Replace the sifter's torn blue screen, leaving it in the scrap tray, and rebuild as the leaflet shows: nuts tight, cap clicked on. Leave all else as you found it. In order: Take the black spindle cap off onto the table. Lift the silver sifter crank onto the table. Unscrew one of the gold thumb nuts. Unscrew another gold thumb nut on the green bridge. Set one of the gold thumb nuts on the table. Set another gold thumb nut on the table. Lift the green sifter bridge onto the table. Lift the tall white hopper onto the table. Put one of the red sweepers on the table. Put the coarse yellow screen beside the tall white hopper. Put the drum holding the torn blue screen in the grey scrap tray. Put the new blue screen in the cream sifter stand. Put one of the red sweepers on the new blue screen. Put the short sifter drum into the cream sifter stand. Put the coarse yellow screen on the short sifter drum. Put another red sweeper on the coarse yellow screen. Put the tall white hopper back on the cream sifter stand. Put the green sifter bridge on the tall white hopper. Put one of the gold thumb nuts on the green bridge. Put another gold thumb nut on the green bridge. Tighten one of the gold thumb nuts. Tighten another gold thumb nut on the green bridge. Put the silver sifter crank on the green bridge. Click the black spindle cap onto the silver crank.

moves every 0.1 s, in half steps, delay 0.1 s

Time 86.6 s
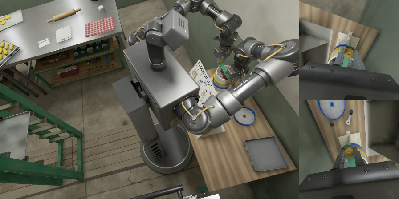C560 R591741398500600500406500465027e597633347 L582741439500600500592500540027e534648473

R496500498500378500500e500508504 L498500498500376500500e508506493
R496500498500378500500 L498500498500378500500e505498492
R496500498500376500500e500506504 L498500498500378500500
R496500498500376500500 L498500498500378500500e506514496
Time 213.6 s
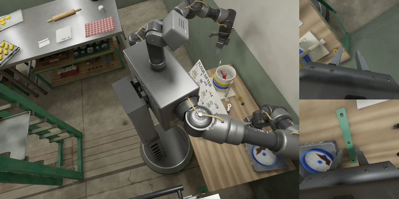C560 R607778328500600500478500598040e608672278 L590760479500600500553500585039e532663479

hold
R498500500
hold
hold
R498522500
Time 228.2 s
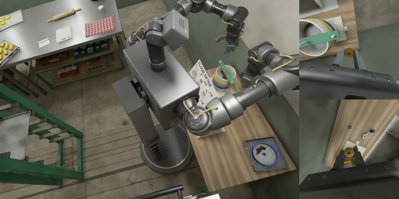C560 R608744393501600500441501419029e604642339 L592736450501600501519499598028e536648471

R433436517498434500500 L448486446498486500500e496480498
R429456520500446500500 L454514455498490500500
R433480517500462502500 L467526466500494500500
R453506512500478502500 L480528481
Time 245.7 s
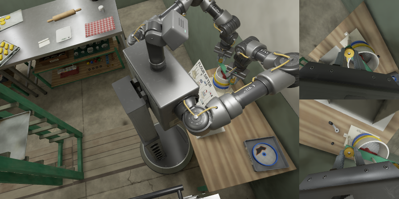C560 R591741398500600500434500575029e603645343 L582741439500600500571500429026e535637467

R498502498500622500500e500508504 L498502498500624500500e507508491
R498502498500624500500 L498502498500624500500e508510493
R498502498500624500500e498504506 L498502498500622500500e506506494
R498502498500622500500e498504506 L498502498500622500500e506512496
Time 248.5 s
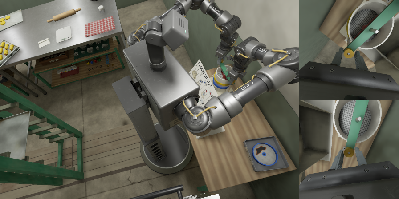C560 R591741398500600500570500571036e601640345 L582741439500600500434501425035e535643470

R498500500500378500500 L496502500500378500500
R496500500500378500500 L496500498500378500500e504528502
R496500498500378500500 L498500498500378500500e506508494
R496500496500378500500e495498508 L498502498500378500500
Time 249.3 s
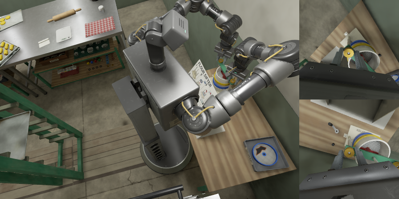C560 R592741398500600500423500564036e597634347 L582741439500600500581500441035e535648472

R496500500500378500500 L496500498500378500500e505500492
R496500498500378500500e502508502 L496502498500378500500
R498500498500378500500 L496500500502378500500e505500492
R496502498500378500500e506516500 L496502498500378500500e506506494
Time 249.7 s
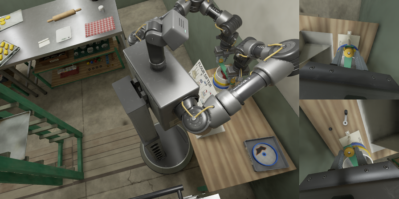C560 R591741398500600500401500486036e597633348 L582741439500600500598500519035e535648472

R498502498500378500500 L498500498500378500500e505498492
R496502498500378500500e504512502 L496502498500376500500e506506494
R498500498500378500500 L496500500500378500500e506506494
R496500498500378500500 L496502498500378500500e506508494
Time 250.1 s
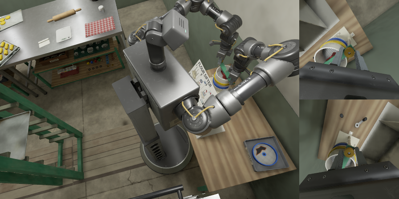C560 R591741398500600500443500418036e597633348 L582741439500600500551500586035e535648472

R498500500500402500500 L496500498500402500500
R496502500500446500500 L496502498500446500500
hold
hold
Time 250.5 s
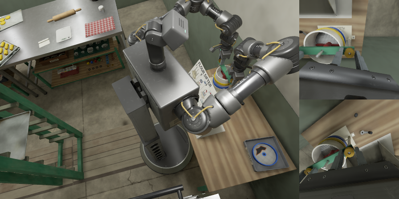C560 R591741398500600500495500400036e595631349 L582741439500600500500500600035e535649472

hold
R498500496500500500464 L496500498500500500464
hold
hold
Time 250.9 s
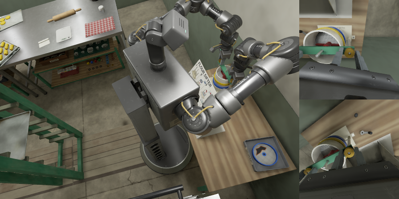C560 R592741398500600500495500400029e595631349 L582741439500600500499500600029e535649473

hold
R496500498500526500500 L496500498500526500500
R496500498500570500500 L496500498500570500500
R496500498500606500500 L496500498500606500500e507480483
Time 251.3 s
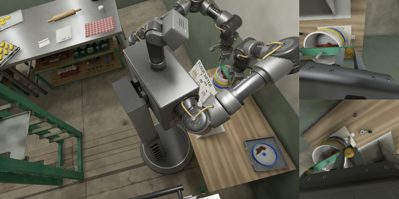C560 R591741398500600500484500401028e596631348 L582741439500600500510500599027e535649473

R496500498500620500500 L496500498500620500500
R496500498500622500500 L496500498500622500500
R496500498500622500500 L496500498500622500500e508482479
R498502498500622500500 L496500498500622500500
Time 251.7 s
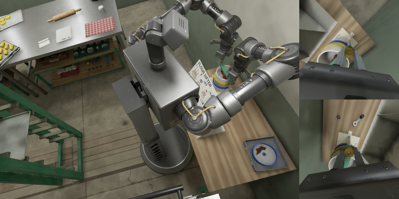C560 R591741398500600500418500443027e599636346 L582741439500600500578500562027e535644471

R498502498500624500500 L496500498500624500500e508476475
R498502498500624500500 L496500498500622500500
R498502498500622500500 L498500498500622500500e507490483
R498502498500622500500 L498500498500622500500
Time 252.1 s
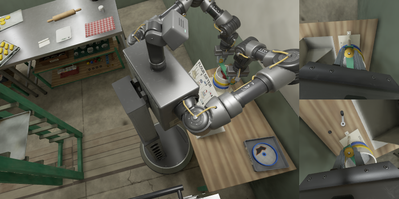C560 R591741398500600500402500522027e601641344 L582741439500600500599500484027e535638467

R498502498500624500500 L498500498500624500500e506506494
R498502498500624500500 L498500498500622500500
R498502498500622500500e504524502 L498500498500622500500e506514498
R498502498500622500500e498506506 L498500498500622500500e506514498
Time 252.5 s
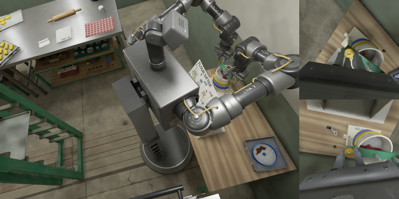C560 R591741398500600500451500587027e603647343 L582741439500600500555500416027e535637466

R498502498500622500500 L498500498500622500500e506514498
R498502498500622500500e498506506 L498500498500622500500e507506491
R498502498500622500500e497504508 L498500498500624500500e507506491
R498502498500622500500 L498500498500622500500e506510496
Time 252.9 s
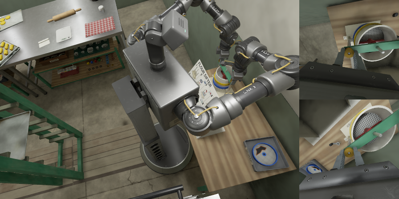C560 R591741398500600500531500595027e604648342 L582741439500600500475500403027e535637467

R498502498500622500500e496498506 L498500496500622500500
R498502498500624500500 L498500496500622500500e508510493
R498502498500622500500e498504506 L498500496500624500500e508510493
R498502498500622500500e498506506 L498500496500624500500e506514498
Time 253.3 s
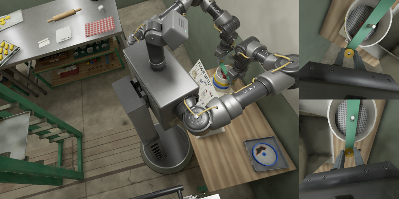C560 R591741398500600500591500542027e603647342 L582741439500600500412500453027e535636466

R498502498500622500500 L498500496500622500500
R498502498500624500500e500512504 L498500496500622500500
R498502498500622500500e498504506 L498500496500622500500
R498502498500598500510 L498500496500600500510
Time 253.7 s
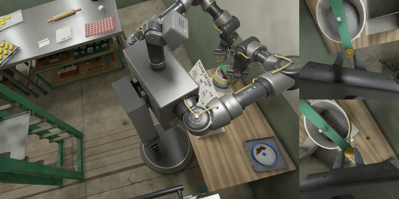C560 R591741398500600500592500461027e604648342 L582741439500600500406500533027e536635465

R498502498500554500509 L496500496500554500509
hold
hold
hold
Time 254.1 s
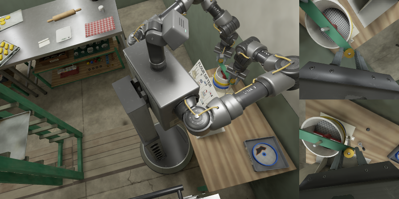C560 R592742398500600500573500432036e604648342 L582741439500600500422500563036e536632463

hold
R496500500500474500500 L498502500500476500500
R496500500500430500500 L498502500500432500500
R496500498500394500500e491478511 L498502500500394500500
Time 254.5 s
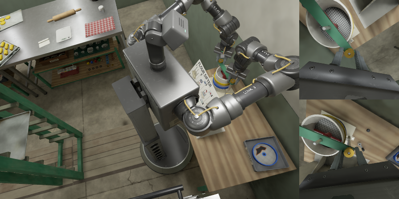C560 R592741398500600500581500441036e604648342 L582741439500600500416500555036e536633463

R496502498500382498500 L496502500500380500500
R496500500500378498500 L494502500500376500500
R496500498500378500500 L494502498500376500500
R498500498500378500500e489480513 L496502498500378500500
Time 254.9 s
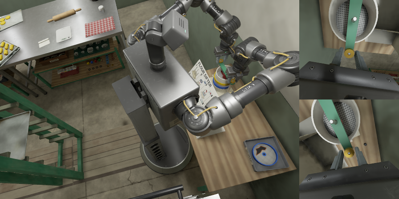C560 R591741398500600500599500516036e602644344 L582741439500600500403500478036e535638467

R498502498500376500500 L498500498502378500500
R498500498500376500500 L498500498502378500500
R496500498500376500500e487482515 L496500500500376500500
R498500498500378498500 L496502498500376500500
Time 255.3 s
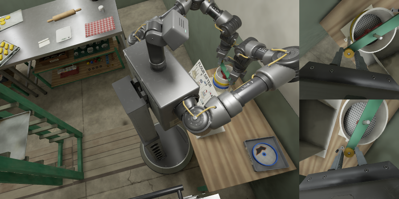C560 R591742398500600500554500584036e600639345 L582741439500600500450500413036e535644470

R496500500500378498500 L496502498500376500500
R496500500500378500500 L496502498500378500500e506516496
R496502498500376500500e495500508 L496502500500378500500e506508496
R498502498500378500500e500506504 L498500498502378500500e505498490
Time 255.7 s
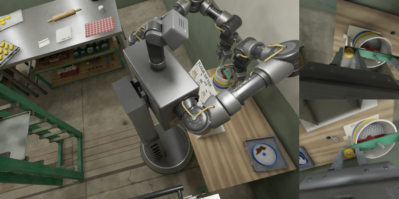C560 R591741398500600500475500597036e597634347 L582742439500600500531500405036e535649473

R498500496500378500500e502512504 L496500498502376500500e506506494
R498500498500378500500e502510504 L496500498500378500500e505502492
R496500498500378500500e502510504 L496502498500378500500e506508496
R496502500500376500500 L498502500500378500500e506508494
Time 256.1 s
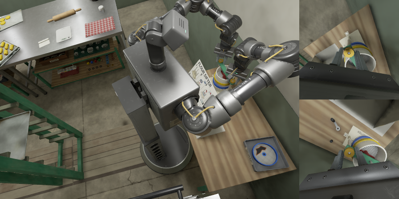C560 R591741398500600500412500547036e597634347 L582741439500600500591500459036e535648472

R498502500500378500500e500508504 L496502498500378500500e506508494
R498500498500378500500 L496500498500378500500e504504496
R496500498500378500500e506514502 L496500498500376500500e504504494
R496500498500378500500 L498502498500376500500e506506494
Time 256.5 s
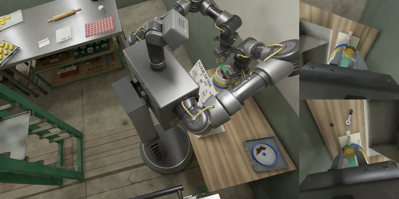C560 R592741398500600500406500466036e597633347 L582741439500600500592500539036e535648472

R496502498500378500500e506518502 L496502500500378500500e505506492
R498500498500378500500 L496500500500378500500
R498502498500376500500 L496500500500378500500e506508494
R498502500500402500500 L496502498500402500500
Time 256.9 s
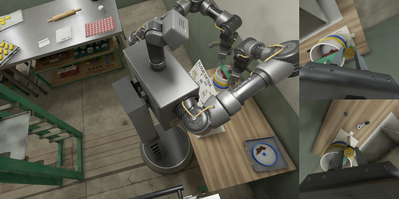C560 R591741398500600500461500408036e597634347 L582741439500600500533500595036e535649473

R496500500500446500500 L496500498500448500500
L496502498500482500500
Le505498492
hold
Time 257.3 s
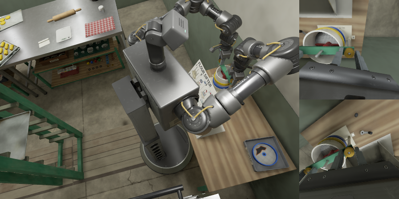C560 R591741398500600500495500400036e596631348 L582741439500600500499500600036e535649473

R498502498
L496500498
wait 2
R496500498500500498464 L496500498500500500464
hold
